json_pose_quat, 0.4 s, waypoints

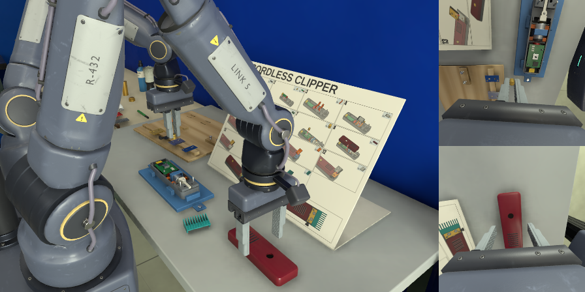R 348 -299 40, 0 0 -100, -100 2 0, 68. L 391 108 98, 0 0 -100, -100 0 0, 10. Base. Camera 17 -665 469, 50 74 -44, 82 -57 -3
{"right": {"position": [0.348, -0.299, 0.040], "rotation": [0.001, 0.700, -0.714, 0.001], "gripper": 0.068}, "left": {"position": [0.391, 0.108, 0.098], "rotation": [0.003, -0.707, 0.707, 0.000], "gripper": 0.010}, "base": [0.000, 0.000, 0.000]}

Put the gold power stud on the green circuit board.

{"left": {"position": [0.337, 0.055, 0.079], "rotation": [0.000, -0.707, 0.707, 0.000], "gripper": 0.007}}
